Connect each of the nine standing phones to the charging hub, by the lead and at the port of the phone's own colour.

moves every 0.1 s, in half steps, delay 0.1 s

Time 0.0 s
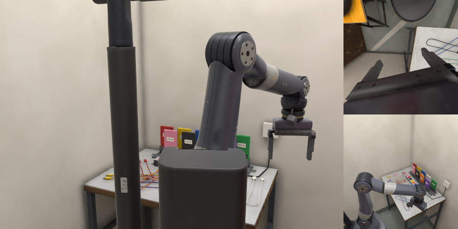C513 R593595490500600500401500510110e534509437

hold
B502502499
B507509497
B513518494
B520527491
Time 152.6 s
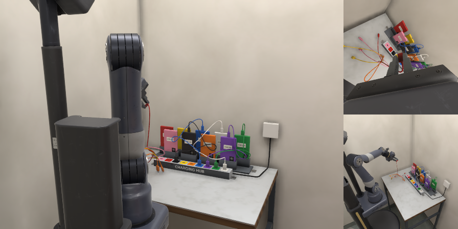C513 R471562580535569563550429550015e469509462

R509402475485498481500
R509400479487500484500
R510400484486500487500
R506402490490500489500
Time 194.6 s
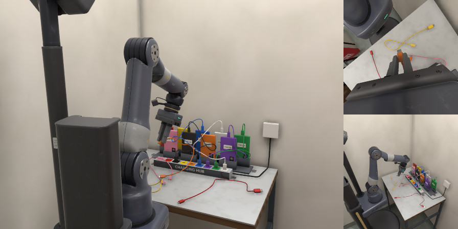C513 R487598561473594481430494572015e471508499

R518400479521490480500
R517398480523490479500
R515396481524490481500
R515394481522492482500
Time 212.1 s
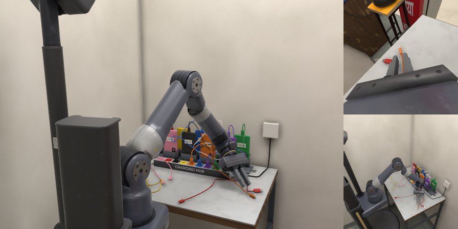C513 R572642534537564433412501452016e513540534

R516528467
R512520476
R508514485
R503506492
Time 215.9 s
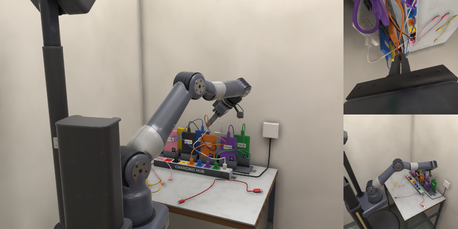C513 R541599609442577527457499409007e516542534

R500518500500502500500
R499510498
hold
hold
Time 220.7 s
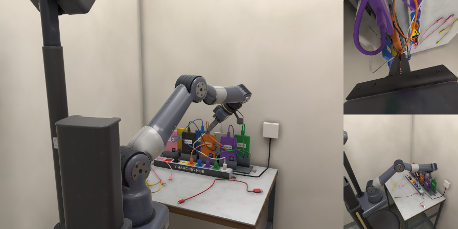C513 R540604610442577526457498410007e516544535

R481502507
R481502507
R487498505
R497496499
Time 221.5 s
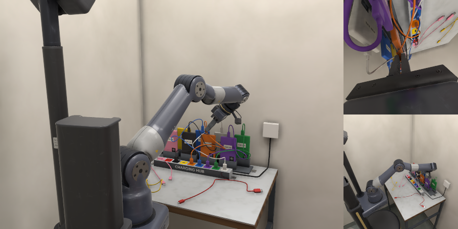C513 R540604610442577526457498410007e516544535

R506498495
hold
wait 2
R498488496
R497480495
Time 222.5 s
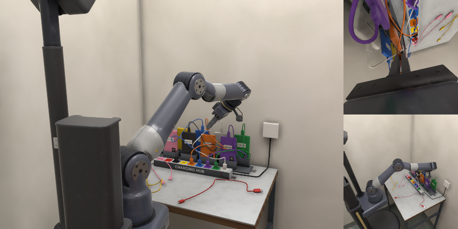C513 R540599608444577531450498413007e513537530

R488472477500544500500
R489478479500548500500
R490480480500550500500
R493480481500552500500
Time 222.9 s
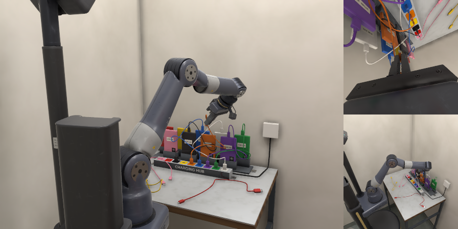C513 R538593603457577547424498434007e503523519

R493482483500552500500
R493486486500552500500
R494490489499550498500
R496494493499550498500
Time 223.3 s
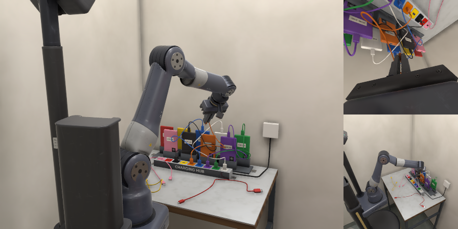C513 R536590600479577560405498469007e491515509

R498496496500552500500
R499498498500552500500
R499500498500552500500
R498500496500550500500
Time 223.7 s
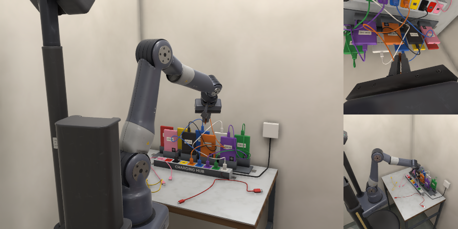C513 R536590600504577564400498508007e482511504

R498500496500552500500
R499500498500552500500
R500500500500552500500
R499500498500552500500
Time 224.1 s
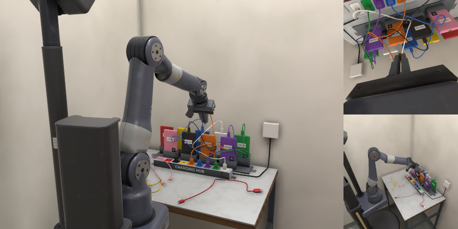C513 R536590599527577558411498545007e477509502

R499500498500552500500
R502500499500552500500
R502500499500552500500
R502500499500554500500
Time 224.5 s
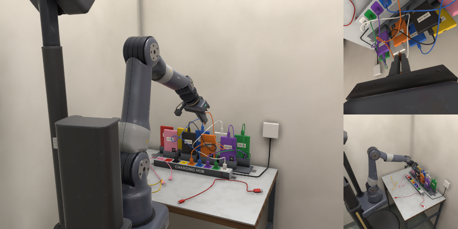C513 R536590599547577543434499575007e475510506

R502500499502554499500
R502500499502552499500
R502502499500552500500
R503504501500552500500
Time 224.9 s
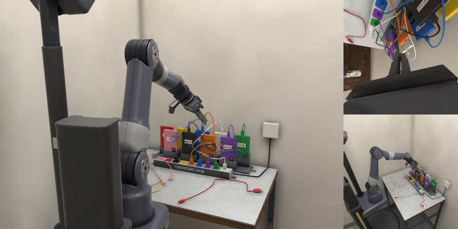C513 R536591600561577521469498595007e475513515

R501506502500552500500
R501508502500550500500
R501508502500552500500
R504508503502550499500
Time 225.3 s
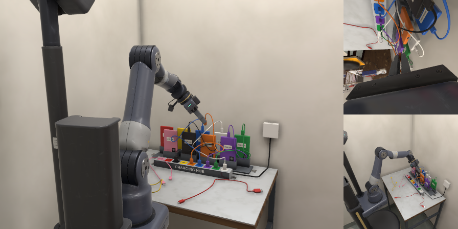C513 R536592600564577496508498600007e477519528

R504510503502544499500
R502510504500536500500
R502510504500526500500
R504510503500516500500
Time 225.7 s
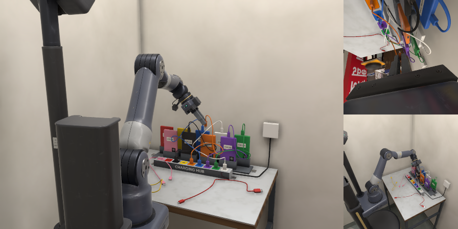C513 R536594602560577477538498592007e480527538

hold
R501500497500502500500
hold
hold
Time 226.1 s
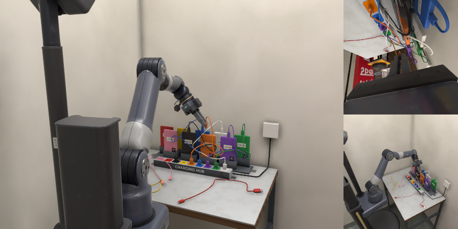C513 R537595602558577474543498590007e481528539

R502506504
R504514507
R506520512
R511522517
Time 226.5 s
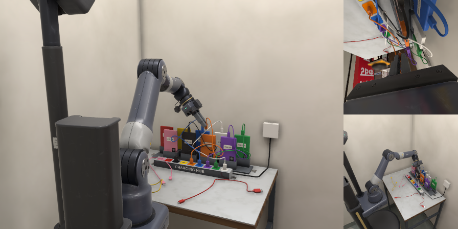C513 R537598604558577474543498590007e481530541

R513518520
R512512519
R507506514
R506502511
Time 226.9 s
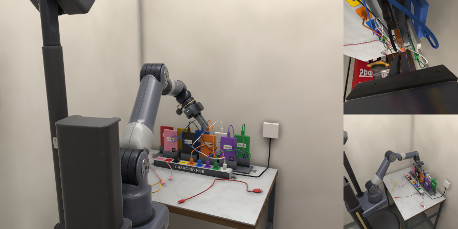C513 R540602608558577474543498590007e483534546

hold
R503498501
hold
R501500497501500502500
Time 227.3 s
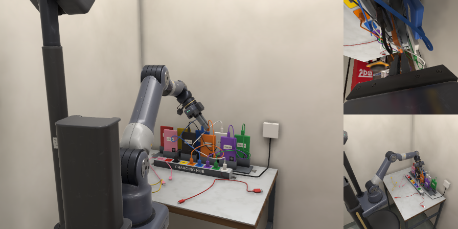C513 R540602609558577474543498590007e483535546

hold
hold
R499498498
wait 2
R501504497
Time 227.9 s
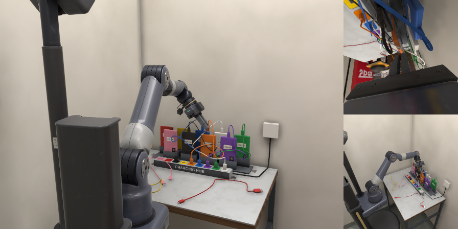C513 R540602609558577474543498590007e483535546

R501510497499502498500
R501512497
R499512498
R499510498
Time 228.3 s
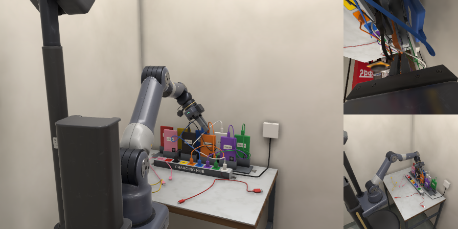C513 R540604609558577473544498590007e484536547

R499512498
R501518497
R501522497
R499526498
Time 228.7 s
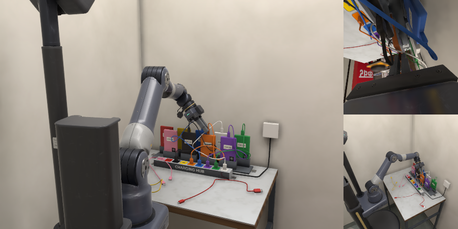C513 R540606609559576473544498590007e484537548

R499526498
hold
hold
R501518497
R501508497
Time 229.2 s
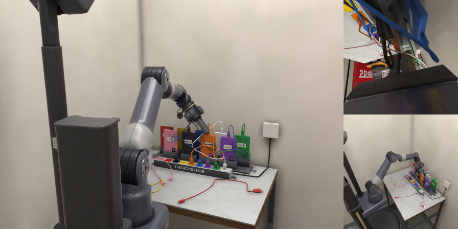C513 R540606609560576473544497590007e483537548

R501502497
R501496497
hold
hold
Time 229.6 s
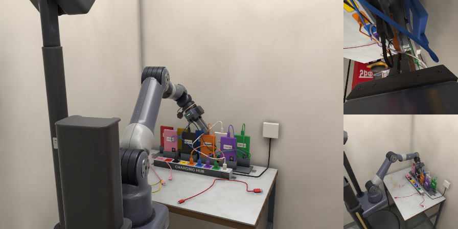C513 R540606609558577473544498590007e484536548

R499496498500500500510
R499496498500500500508
hold
hold
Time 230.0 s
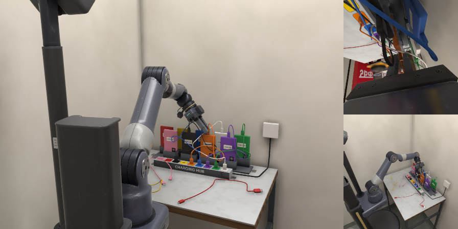C513 R540606609558577473544498590015e484536548

R496492500500500500503
R485478506
R471462509502498499506
R456448507506492499500
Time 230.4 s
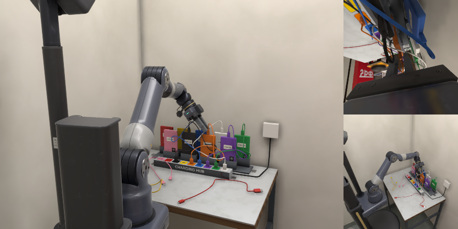C513 R538603610558577473544498590022e482535547

R446450488499484503500
R444466457483474511500
R449482436469468518500
R457492435464466521500
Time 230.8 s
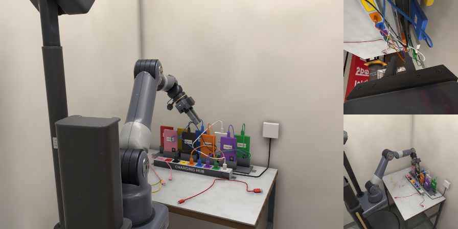C513 R526594605558578477530506595024e476526538

R463500438465464523500
R469502440465464523500
R470502443466464525500
R470504448467464524500
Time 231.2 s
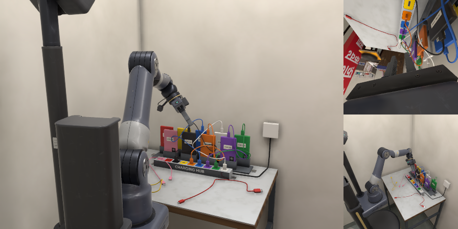C513 R518594592552580470499535594024e473520530

R470508450468464526500
R470510455466462527500
R469516462469462527500
R468522469469464527500
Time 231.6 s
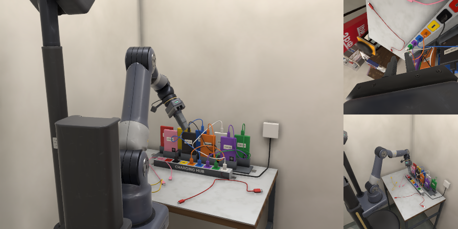C513 R512596582546581465465553577024e472517525

R467528481469464527500
R470534495469462527500
R473538509472462528500
R476540519475462529500
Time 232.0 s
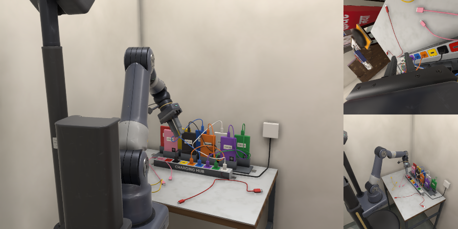C513 R505603579540581458435558550024e471520530

R475542522475460531500
R473542518474460532500
R470540511473462530500
R466542500473462530500
